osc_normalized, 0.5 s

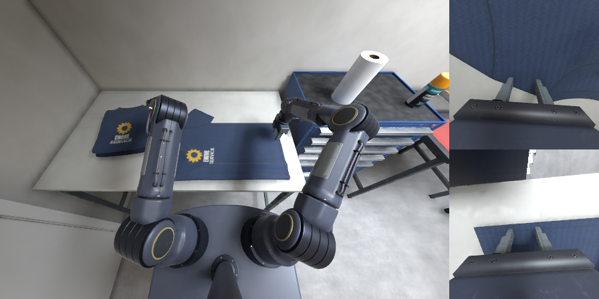R 595 -307 835, 0 1 -100, -100 0 0, 46. L 595 318 835, 0 0 -100, -100 0 0, 46. Base. Head 0 57. Camera 43 0 1536, 54 0 -84, 0 -100 0

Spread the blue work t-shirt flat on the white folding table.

[0.001, 0.000, -0.006, 0.000, 0.000, 0.000, 0.25, -0.002, 0.004, -0.007, 0.000, 0.000, 0.000, 0.28, 0.000, 0.000, 0.000, 0.000, 0.000]
